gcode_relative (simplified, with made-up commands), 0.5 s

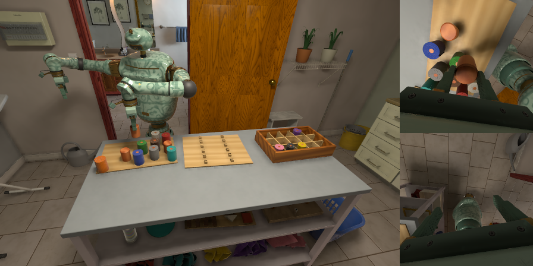R 371 -451 1032, -1 0 -100, -65 -76 1, 110. L 494 174 991, 0 0 -100, -79 -61 0, 46. Base. Camera 1187 780 1492, -80 -28 -53, -34 94 2

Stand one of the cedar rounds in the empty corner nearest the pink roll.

T2 G91 G1 X0.0 Y-0.4 Z0.1 A0.0 B0.0 C0.0 S41.3
M100 (base) -0.1 25.0 2.3
